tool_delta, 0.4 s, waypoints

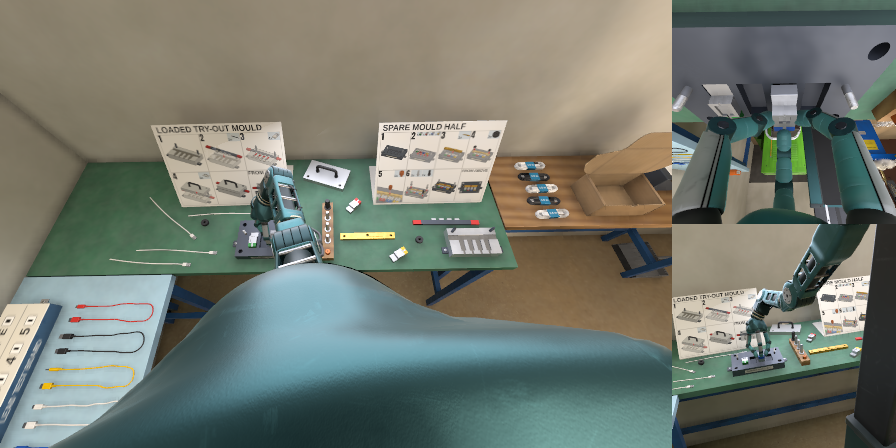R -216 798 361, 2 88 -48, 87 -25 -43, 20, tips 0 -20 151, 18 11 152, -12 7 151. Base. Camera 860, 0 89 46, 100 0 0

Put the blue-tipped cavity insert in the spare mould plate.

R504498509500500500485t501525485i468477475m522490485
